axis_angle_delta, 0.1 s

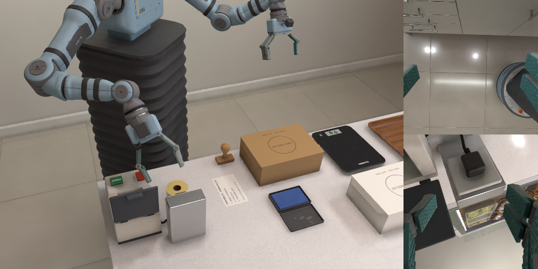R 437 -506 1067, 63 -30 -72, 68 65 34, 85. L 541 223 1084, 29 -30 -91, -68 -73 2, 120. Camera 851 -1136 1780, -34 71 -62, 90 44 0

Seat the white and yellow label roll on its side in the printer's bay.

right position: 1.1 2.6 -0.8; rotation: 0.85 -0.52 0.05 10.1
left position: 0.0 0.0 0.0
